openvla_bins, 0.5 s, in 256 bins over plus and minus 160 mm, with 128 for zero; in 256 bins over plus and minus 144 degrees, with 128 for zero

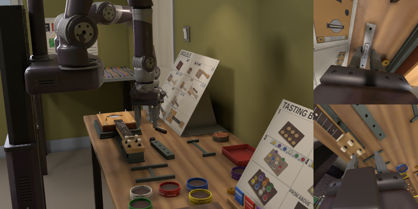R -36 69 1437, 3 97 24, 98 2 -22, 50. L -16 64 1932, 3 97 23, -93 12 -35, 28. Base. Camera 549, -3 -97 -24

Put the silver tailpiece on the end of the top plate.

128 128 128 128 128 128 135 128 130 129 128 128 128 77 128 128 128
